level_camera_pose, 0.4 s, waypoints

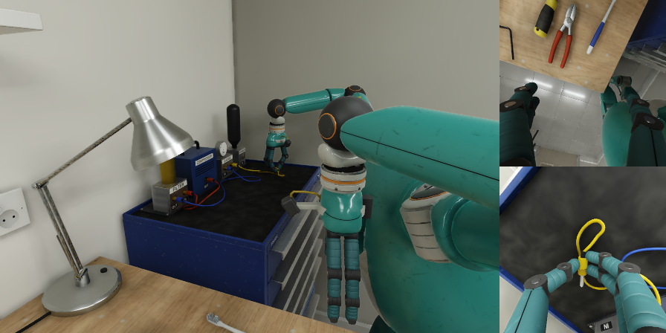R 101 377 1191, 1 100 6, -84 4 -54, 7, tips 0 -12 145, 12 12 146, -12 12 147. L 126 305 406, 0 100 0, 13 0 99, 126, tips 0 75 145, 12 -74 147, -12 -74 147. Base. Camera 418, -1 30 95, 100 2 0
R525594548501600506416504446007t500500500i500500500m500500500 L531576352500600500513500599126t500500500i500500500m500500500 B500500500

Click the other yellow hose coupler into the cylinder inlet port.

R519588560508598516440517422000t500519490i500485493m500484493
